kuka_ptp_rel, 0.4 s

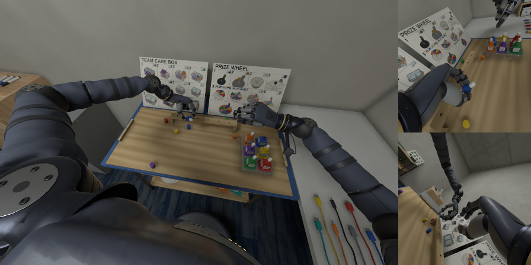R joints 51 34 -59 90 142 -45 -100, 523 29 232, 19 79 -58, -26 61 75, 21, tips 15 29 124, 23 65 126, 6 65 125, -10 40 66, -21 39 60. L joints 78 67 -93 95 118 -44 -17, 523 257 146, -21 -33 -92, -81 59 -2, 20, tips 15 -30 124, 24 -64 125, 6 -64 126, -10 -43 56, -22 -42 51. Torso joints 721. Base. Head 23 53. Camera 120 30 625, 56 24 -79, 39 -92 0

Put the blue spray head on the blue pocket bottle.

R: PTP_REL {A1 -1.17, A2 -3.71, A3 1.03, A4 -3.15, A5 -1.77, A6 -1.08, A7 -1.01}
R: GRIP(20.9)
L: PTP_REL {A1 4.54, A2 -8.50, A3 -3.13, A4 4.62, A5 -10.84, A6 6.40, A7 29.11}
L: GRIP(4.6)
L: SET_thumb({thumb_x -0.7, thumb_y 3.2, thumb_z 1.2})
L: SET_index({index_x -0.2, index_y -1.1, index_z -0.1})
L: SET_middle({middle_x 0.3, middle_y -2.3, middle_z 0.6})
